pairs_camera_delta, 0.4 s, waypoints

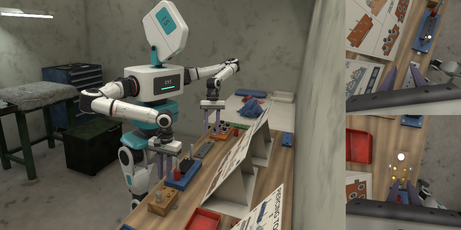R -35 258 1033, -2 94 33, -90 -16 40, 25. L 214 87 1354, -1 100 5, -100 -1 -4, 46. Base. Camera 687, 2 -94 -33

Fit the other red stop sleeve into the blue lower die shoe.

R: position x=+0 y=+0 z=+0 | L: position x=+94 y=-37 z=+121 rotation rx=+7.4 ry=-13.2 rz=-3.5 | base forward=+0 left=+0 turn_left=+0.0
